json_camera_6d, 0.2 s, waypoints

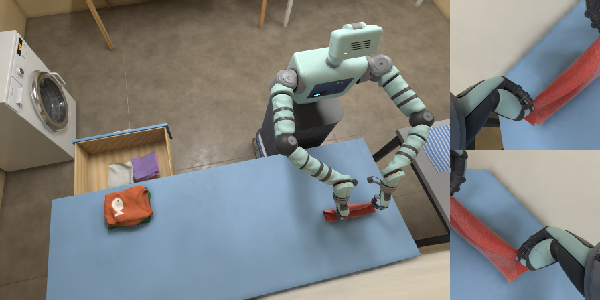R 528 284 1257, 4 32 95, 22 92 -32, 1, tips 14 35 103, 17 48 105, 4 47 105. L 710 254 1287, -10 35 93, -22 -92 32, 0, tips 14 -34 103, 19 -46 105, 3 -45 103. Base. Camera 2147, 0 -43 -90
{"right": {"position": [0.528, 0.284, 1.257], "rotation": [0.975, -0.221, 0.030, 0.219, 0.922, -0.318], "gripper": 0.001, "thumb": [0.014, 0.035, 0.103], "index": [0.017, 0.048, 0.105], "middle": [0.004, 0.047, 0.105]}, "left": {"position": [0.710, 0.254, 1.287], "rotation": [-0.971, 0.173, -0.168, -0.220, -0.921, 0.321], "gripper": 0.000, "thumb": [0.014, -0.034, 0.103], "index": [0.019, -0.046, 0.105], "middle": [0.003, -0.045, 0.103]}, "base": [0.000, 0.000, 0.000]}

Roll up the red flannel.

{"right": {"position": [0.531, 0.307, 1.251], "rotation": [0.975, -0.220, 0.030, 0.218, 0.921, -0.323], "gripper": 0.000, "thumb": [0.015, 0.046, 0.098], "index": [0.017, 0.038, 0.101], "middle": [0.004, 0.042, 0.102]}, "left": {"position": [0.712, 0.272, 1.282], "rotation": [-0.971, 0.173, -0.167, -0.220, -0.920, 0.325], "gripper": 0.000, "thumb": [0.015, -0.046, 0.098], "index": [0.017, -0.036, 0.101], "middle": [0.003, -0.043, 0.103]}, "base": [0.000, 0.000, 0.000]}
